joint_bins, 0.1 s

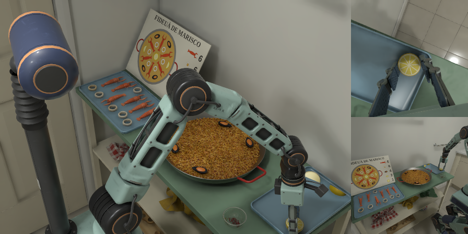R joints 3 30 -23 105 10 38 23, 510 -211 813, 11 -14 -98, -80 -60 -1, 50. Torso joints 230. Base. Camera -303 -703 1898, 47 63 -61, 80 -60 0

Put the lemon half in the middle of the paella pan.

128 126 127 128 127 130 128 86 128 128 128 128
